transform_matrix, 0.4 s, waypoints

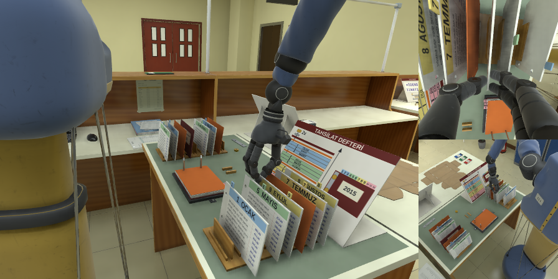R 59 -642 959, -3 13 -99, -27 95 14, 2, tips 0 -13 177, 15 11 179, -15 11 179. Base. Camera -664 -379 1333, 94 -12 -33, -12 -99 3
matrix: -0.961 -0.274 -0.033 0.059 -0.276 0.952 0.131 -0.642 -0.004 0.135 -0.991 0.959; gripper: 0.002; thumb: 0.000 -0.013 0.177; index: 0.015 0.011 0.179; middle: -0.015 0.011 0.179
base: 0.000 0.000 0.000

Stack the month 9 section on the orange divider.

matrix: -0.963 -0.267 -0.036 0.060 -0.270 0.952 0.141 -0.644 -0.003 0.146 -0.989 0.979; gripper: 0.000; thumb: 0.000 0.010 0.164; index: 0.015 -0.006 0.169; middle: -0.015 -0.009 0.169
base: 0.000 0.000 0.001
